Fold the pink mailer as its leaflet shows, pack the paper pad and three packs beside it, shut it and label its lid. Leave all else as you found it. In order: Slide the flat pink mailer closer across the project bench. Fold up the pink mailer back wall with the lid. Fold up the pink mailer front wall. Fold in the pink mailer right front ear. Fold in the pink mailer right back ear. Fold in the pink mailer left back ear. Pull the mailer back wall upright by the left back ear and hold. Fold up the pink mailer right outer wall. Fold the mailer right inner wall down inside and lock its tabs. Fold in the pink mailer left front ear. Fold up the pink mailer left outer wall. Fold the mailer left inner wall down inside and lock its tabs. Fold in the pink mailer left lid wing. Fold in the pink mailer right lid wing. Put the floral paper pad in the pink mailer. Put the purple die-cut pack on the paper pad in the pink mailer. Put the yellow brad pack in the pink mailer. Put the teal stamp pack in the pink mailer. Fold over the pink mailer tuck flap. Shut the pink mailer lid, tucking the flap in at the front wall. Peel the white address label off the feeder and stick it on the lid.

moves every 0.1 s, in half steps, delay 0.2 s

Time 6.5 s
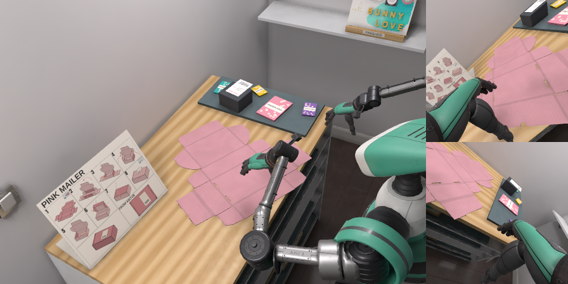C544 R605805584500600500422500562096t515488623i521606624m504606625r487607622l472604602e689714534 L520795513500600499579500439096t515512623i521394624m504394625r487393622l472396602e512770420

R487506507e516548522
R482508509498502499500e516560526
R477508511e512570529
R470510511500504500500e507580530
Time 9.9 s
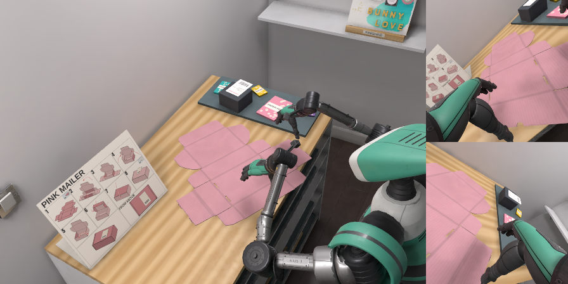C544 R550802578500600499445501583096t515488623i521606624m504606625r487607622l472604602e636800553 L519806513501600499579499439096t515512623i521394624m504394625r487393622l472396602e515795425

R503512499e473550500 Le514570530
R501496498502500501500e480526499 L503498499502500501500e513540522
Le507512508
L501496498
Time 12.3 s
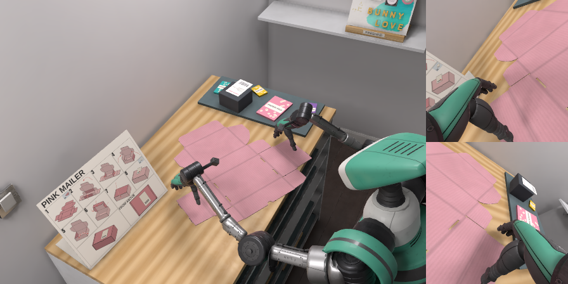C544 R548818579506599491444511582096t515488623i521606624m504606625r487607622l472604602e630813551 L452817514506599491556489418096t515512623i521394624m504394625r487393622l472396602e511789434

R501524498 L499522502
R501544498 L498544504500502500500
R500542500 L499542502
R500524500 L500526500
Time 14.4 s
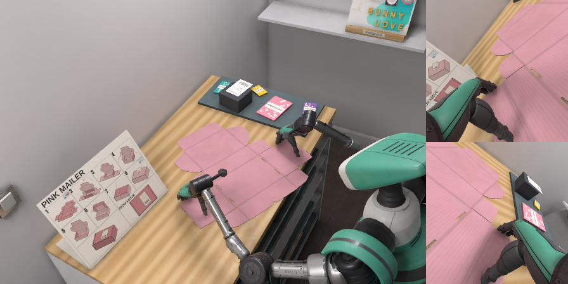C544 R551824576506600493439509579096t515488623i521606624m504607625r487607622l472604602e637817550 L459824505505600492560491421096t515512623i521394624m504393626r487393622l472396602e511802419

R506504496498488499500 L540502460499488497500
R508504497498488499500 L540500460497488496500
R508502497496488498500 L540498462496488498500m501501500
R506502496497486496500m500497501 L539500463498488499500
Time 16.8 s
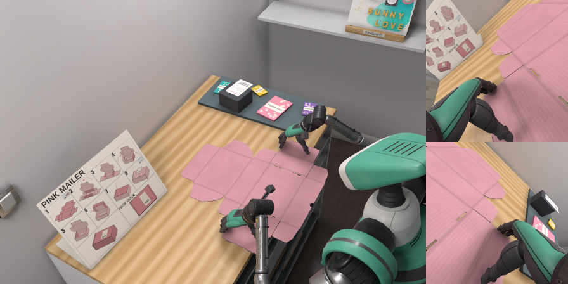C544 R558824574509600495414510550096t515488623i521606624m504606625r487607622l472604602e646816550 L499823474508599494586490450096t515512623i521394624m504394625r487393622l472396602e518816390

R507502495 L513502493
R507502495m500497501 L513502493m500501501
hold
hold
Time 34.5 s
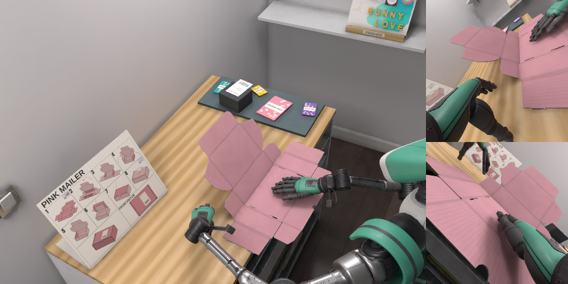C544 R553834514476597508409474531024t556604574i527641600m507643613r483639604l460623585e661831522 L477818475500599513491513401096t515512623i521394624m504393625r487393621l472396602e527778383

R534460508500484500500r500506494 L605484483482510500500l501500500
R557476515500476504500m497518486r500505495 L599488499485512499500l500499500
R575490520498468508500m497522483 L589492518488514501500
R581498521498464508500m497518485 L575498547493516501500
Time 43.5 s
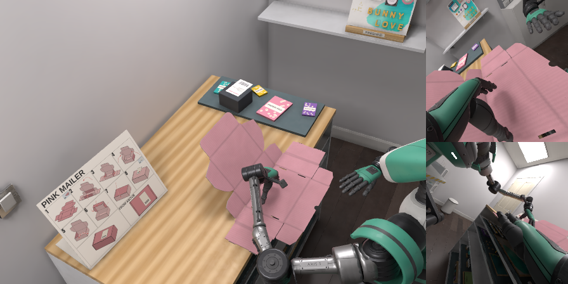C544 R612839519450579464436438455030t556604574i527643597m504653602r482645598l460623585e726818517 L527818514499600498451498413096t515512623i521394624m504393626r487393621l472396602e522783413

R472580468493506510500 L508538506502498501500
R461564467494508508500 L504532502
R441534466498510504500 L499528497500500500500
R422508467500512500500 L498530495
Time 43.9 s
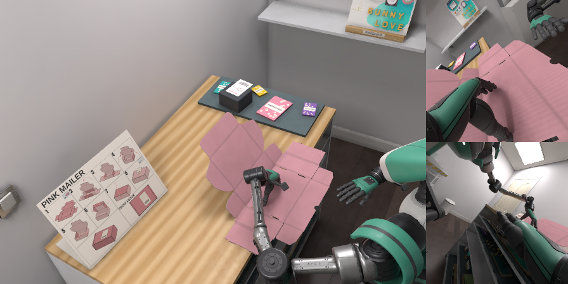C544 R606853513444574462438433459030t556604574i527643597m504653602r482645598l460623585e721827509 L529824515499600499452498413096t515512623i521394624m504393625r487393621l472396602e522785413

R414496470500512500500 L497530496
R417496474500512500500
R447496485 Lm500502502
L499526497
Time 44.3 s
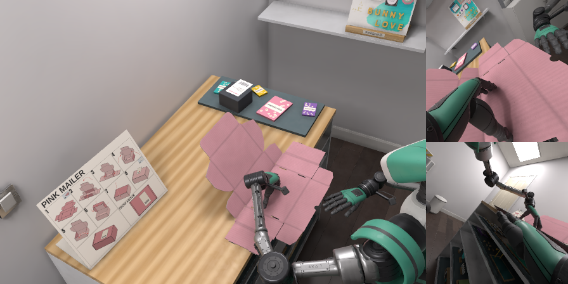C544 R590855505441573467436432464030t556604574i527643597m504653602r482645598l460623585e710834508 L529825515499600502452502413096t515513623i521394624m504392624r487393621l472396602e523786412

Lm499503502
R498500504
Lt500499500m499503503
hold
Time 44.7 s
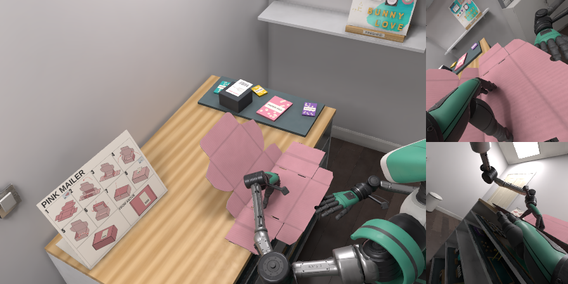C544 R586855504440573468435432466030t556604574i527643597m504653602r482645598l460623585e709835508 L529825515499600502452502413096t515513623i521394624m504392624r487393621l472396602e523786412

hold
R496474498501504498500 L498532499t501498500m500504503
R496446494503508495500 L498538499
R496434498505508489500 Lt501497501
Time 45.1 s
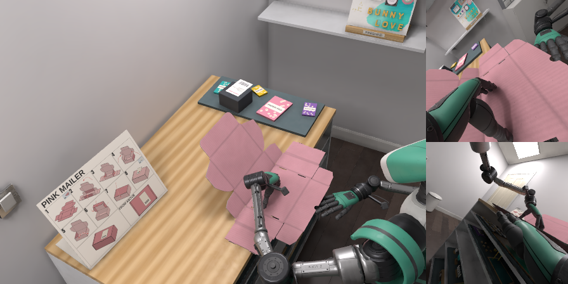C544 R585853504440574469434432466030t556604574i527643597m504653602r482645598l460623585e709834509 L529825515499600503451502413096t515513622i521394624m504393625r487393621l472396602e523786412

R494432504507508486500 Lt500495501m499504502
R485432512508506484500m500501500r500501498 Lt501494501
R477434520508504484500r500504495
R469442525509504482500r500503496l500502498
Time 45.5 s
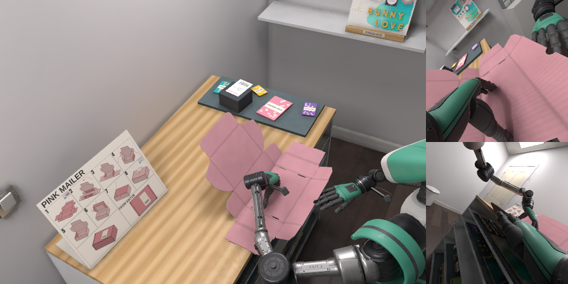C544 R585839504446581476426441467030t556604574i527643597m505653602r483642601l460620588e709830518 L529825515499600503452502413096t515513622i521394624m505393625r487393621l472396602e523786412

R462450530509506482500r500504496 Lt500495501m498505503
R458464535507506481500l499503496 Lm498506503
R454478537507506481500r499502497l498504495
R452492538506506483500r499500499l497504495
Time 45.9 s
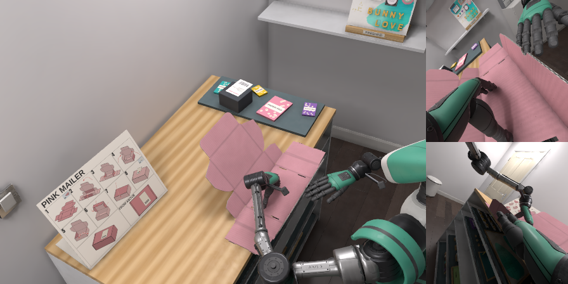C544 R578828510458589483417455467030t556604574i527643597m505653602r483646597l463619590e695828528 L529825515499600503451502413096t515513622i521394624m504392625r487393621l472396602e523786412

R452504536506506483500r499499501l495506493 Lm499507503
R456520534505504487500l495505494
R461532529502502492500l495503495
R468540524l497502496 Lt501495501m499507503
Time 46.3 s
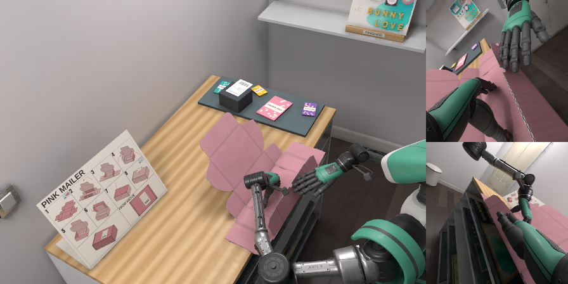C544 R569829517468594490412466467030t556604574i527643597m505653602r484646596l459625582e682826533 L529825515499600503451502413096t515513622i521394624m504392625r487393621l472396602e523786412

R475540519r498498502l500499501
R485534512m500501499r496497504l500499501 Lm500507503
R489522508r496496505 Lm500507502
R502500501496498489500m498498501r495495506l499497503 Lt502496501m501507502
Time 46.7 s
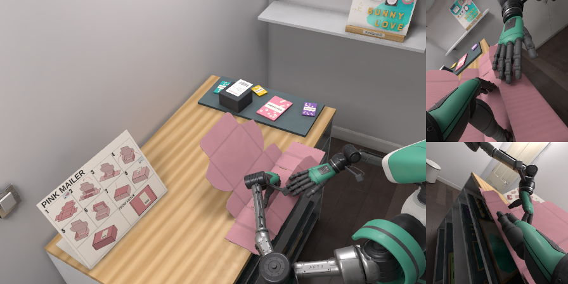C544 R566833519465593490413463467031t556604574i527643597m506655601r487649593l460627579e681827532 L529825515499600503451502413096t514512622i521394624m503393625r487393621l472396602e523786412

R516480495496496489500r495494507l499497504
R530470484497496492500r494494507l500497504 Lt502496501
R541470476r494495506l500498503
R548484472l501498503
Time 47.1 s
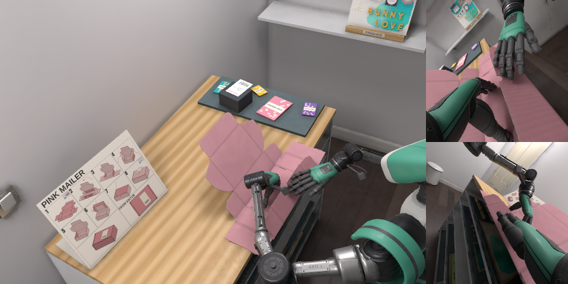C544 R571827516466593489414464464030t556604574i527643597m504653602r482644599l459624583e683826533 L529825515499600503451502413096t516512622i521394624m504393625r487393621l472396602e523786412

R548496472497498496500r497498502 Lt500496501
R547506483496494500500m500500501r499500500
R548510498496490500500r502502497
R557504529499486497500r503503497
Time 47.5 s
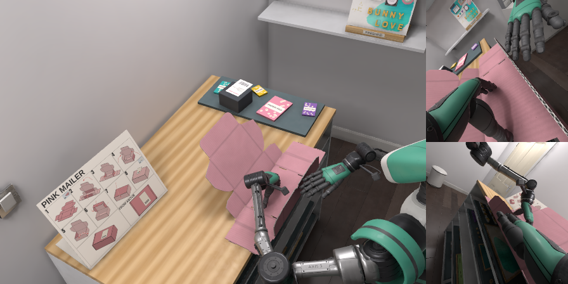C544 R581826511466593487414464464030t556604574i527643597m504653602r479642601l460623585e692825532 L529825515499600503451502413096t516512622i521394624m504393625r487393621l472396602e523786412

R568496557501484494500r503503497e561468508 Lt500496501
R574494571501484494500e558464509 Lm500508503
R573494573502482492500m500500499e552462508
R568494575505482489500e537464512
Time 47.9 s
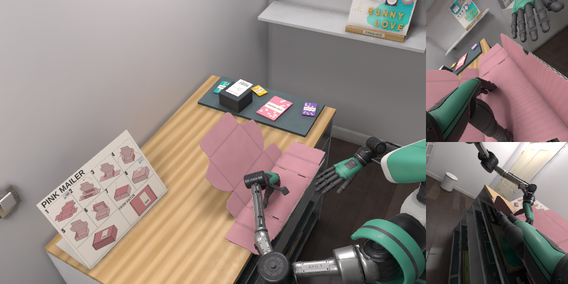C544 R596825521469594484418465454030t556604574i527643597m504653602r482645597l460622585e706819533 L529825515499600503451502413096t516512622i521394624m504393625r487393621l472396602e523786412

R560492580507482486500 Lt500496501
R552496587512482481500m500501500 Lm499508503
R541496588513482479500
R522498558507488486500 Lt499496501
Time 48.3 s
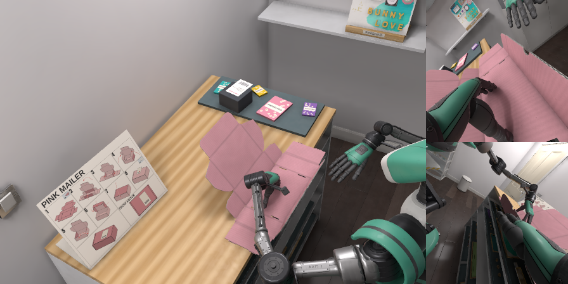C544 R610824537480597486422476442030t556604574i527643597m504653601r482645597l460622585e711811537 L529825515499600503452502413096t516512622i521394624m504393625r487393621l472396602e523786412

R506500523
hold
R496502504501500498500
hold
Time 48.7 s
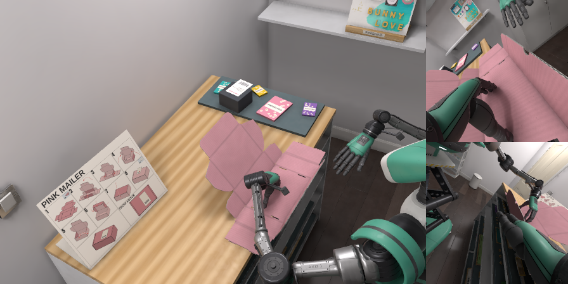C544 R614823544486598489424482437030t556604574i527643597m504654602r482645597l460622585e709809539 L529825515499600503451502413096t515512622i521394624m504394625r487393621l472396602e523786412

hold
hold
Rt509495501i499499501m500499500
Rt527470514i498495505m500495504r501499501
Rt525437530i496490508m500490505r502497502l503501499 Lt499495501
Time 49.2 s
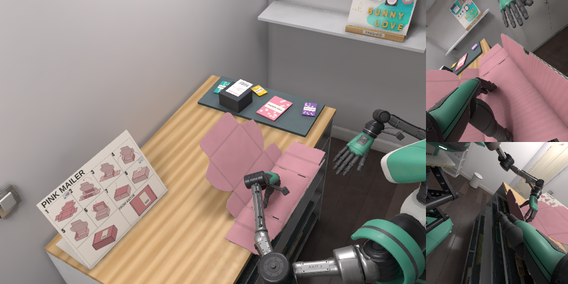C544 R614823544487598489424483437031t558603575i526643597m504653602r482645597l460622585e708809539 L529825515499600503451502413096t515512622i521394624m504394625r487393621l472396602e523786412

Rt496409538i496489508m500485504r504491505l506502499
Rt451401524i497492505m500487501r504490504l508502498
Rt438426504
Rt455458492m500494500r501496501l503501499
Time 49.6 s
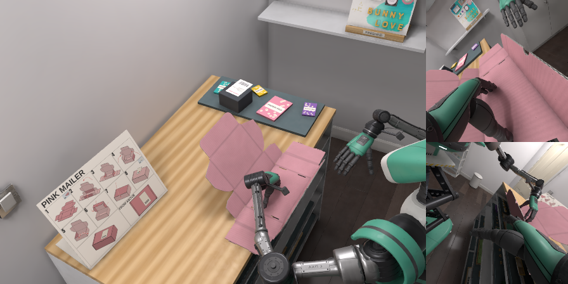C544 R614823544487598489424483437096t564508617i522631606m504636608r486636603l466624584e708809539 L529825515499600503451502413096t515512622i521394624m504393625r487393621l472396602e523786412

Rt478481490r500497501
Rr500498501 Lm500508502
Rt495497496
Rt498499498 Lt499496501
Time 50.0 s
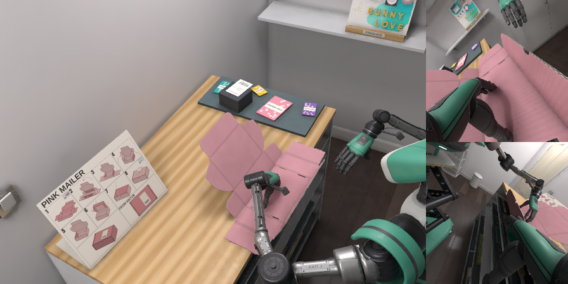C544 R614823544487598489424483437096t517464607i521630607m504631608r487631604l469625583e708809539 L529825515499600503452502413096t515512622i521394624m504393625r487393621l472396602e523786412

hold
hold
Lt499495501
hold
hold
Lm500508503
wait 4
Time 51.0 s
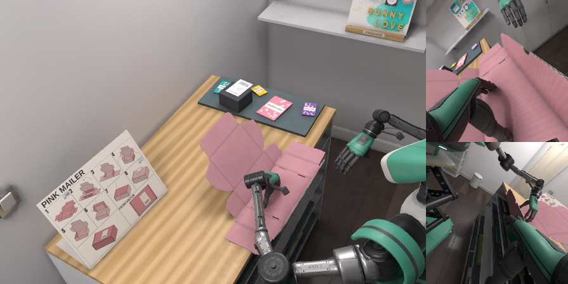C544 R614823544487598489424483437096t515464606i521630607m504631608r487631604l469625583e708809539 L529825515499600503452502413096t515511623i521394624m504393625r487393621l472396602e523786412

hold
hold
hold
hold
Lt498496500m499509503
hold
Lt498496501
Lt499495501
hold
Lm500509503
hold
hold
hold
hold
hold
Lt498495501
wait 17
Lm500510503
hold
hold
hold
hold
hold
hold
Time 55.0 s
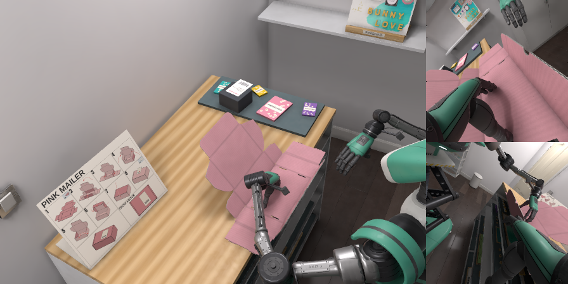C544 R614823544487598489424483437096t515464606i521630607m504631608r487631604l469625583e708809539 L529825515499600503452502413096t515512622i521394624m504394625r487393621l472396602e523786412

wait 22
Lm499510503
hold
hold
hold
Lm500510503
hold
hold
hold
hold
L499540497
R501502503 L503540499 B501501501
R507502504500502500500 L507540499 B502502503
R512504504 L513540502 B504503504
R516504504 L516540504488504501500 B505504505
R522502505498502499500 L521540506 B506506506
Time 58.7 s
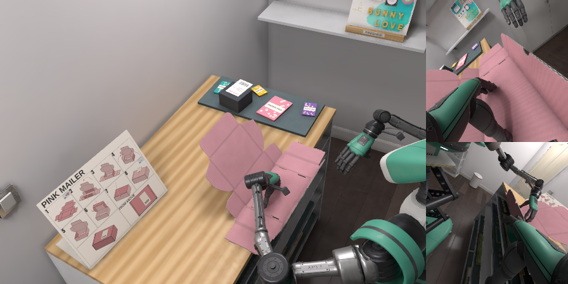C544 R614823544486598489424482437096t515464606i521630607m504631608r487631604l469625583e709808539 L529825515499600503452502412096t514512622i521394624m504394625r487393621l472396602e522786411

R528502503498504499500 L527540509488504501500 B507507507
R530502502501504498500 L529540508488506501500t500495502 B508507509
R534504504501504498500 L533540510488506501500 B509508510
R538504504498504499500 L538540510488506501500t500495501m501509503e501504521 B510509511
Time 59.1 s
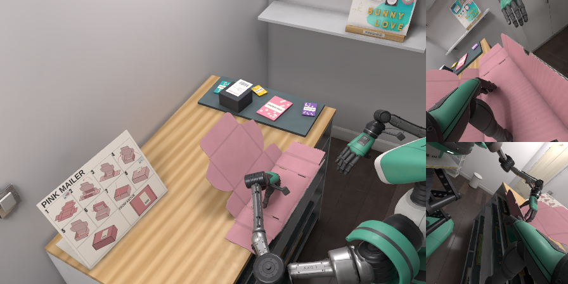C544 R615823544486598490424483437096t515464606i521630607m504631608r487631604l469625583e710805538 L529825515499600503452502413096t514512622i521394624m503394625r487393621l472396602e518787412

R539502502 L540540509e502502523 B511509511
R541502503499504497500 L544540511488506501500 B511510512
R546502503501504498500 L545540514488508501500t500496501 B511511512
R547502501500504500500 L547540513488506501500t500496501 B512511513
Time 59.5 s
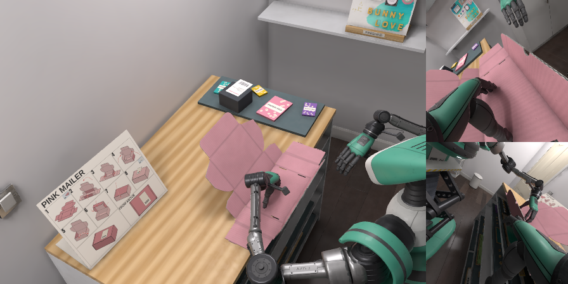C544 R615823544486598489424482437096t515464606i521630607m504631608r487631604l469625583e710802536 L529825515499600503452502412096t515512622i521394624m504394625r487393621l472396602e513787411

R547502504498504499500 L549540514488506501500 B512511513
R548502506499504497500 L549540514488506501500t501496501m502508503 B512511513
R547502504499504497500 L547540513488508501500 B512511513
R547502504501506498500 L548540511488508501500 B512510513
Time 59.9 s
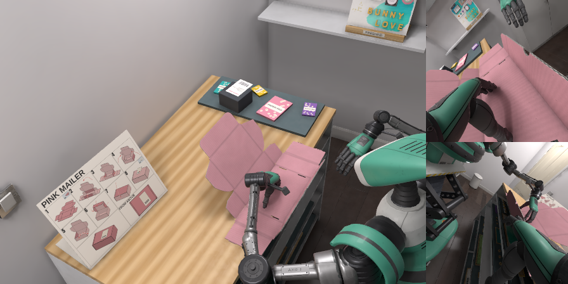C544 R615823544486598489424482437096t515464606i521630607m504631608r487631604l469625583e705808529 L529825515499600503452503412096t514512622i521394624m504394625r487393621l472396602e507788411

R546502506 L546540512488506501500 B512510512
R545502505498504499500 L546540512488506501500 B511510512
R540502505498504499500 L542540510488506501500e503504530 B510510511
R538502504499504497500e514508469 L540540509488506501500 B510509510
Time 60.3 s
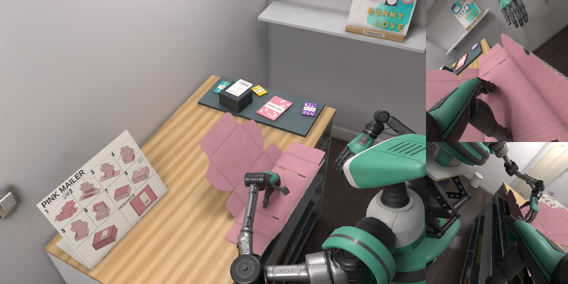C544 R615823544486598489424482437096t515464606i521630607m504631608r487631604l469625583e697813523 L529825515499600504452503412096t515512623i521394624m504394625r487393621l472396602e502789412

R534502504499504497500e514504473 L537540507488506501500t501496500m501507502 B509508509
R530502504 L532540507 B508507509
R527502505500502500500 L529540505488504501500 B507506508
R522500505500502500500 L525540504 B506505506
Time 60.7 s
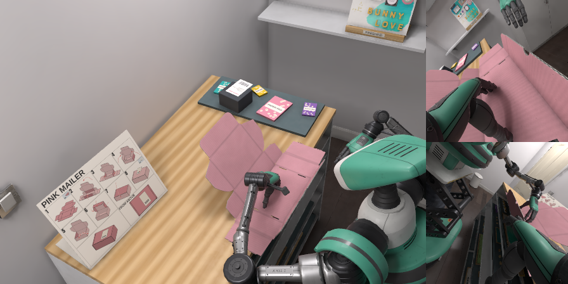C544 R615824544486598489424483437096t515464606i521630607m504631608r487631604l469625583e692815518 L529825515499600503452502412096t515512622i521394624m504394625r487393621l472396602e497788413

R516502504 L519540503491504500500 B504504505
R512502504498502499500 L513540502t502496501 B503503504
R507502504 L509540500m502508503
B501501501
